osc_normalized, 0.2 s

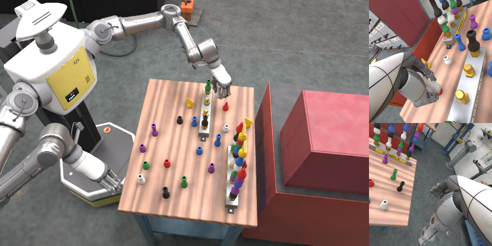R 510 -299 264, 0 0 -100, 100 0 0, 104, tips 9 -10 133, 25 112 135, 7 113 135, -11 113 131. L 666 353 116, 1 1 -100, -95 31 0, 24, tips 15 -29 134, 26 -69 136, 7 -68 135, -11 -46 61. Base. Camera 943 -506 1196, -26 48 -83, 88 48 0

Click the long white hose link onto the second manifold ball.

[0.000, 0.000, 0.000, 0.000, 0.000, 0.000, -1.00, 0.000, 0.000, 0.000, 0.000, 0.000, 0.000, 0.000, 0.000, 0.000, 0.000, 0.000, 0.000, -0.176, -0.114, 0.020, 0.002, -0.003, 0.005, 0.83, 0.000, 0.000, 0.000, 0.000, 0.000, 0.000, 0.000, 0.000, 0.000, 0.000, 0.000, 0.000, 0.000, 0.000, 0.000]
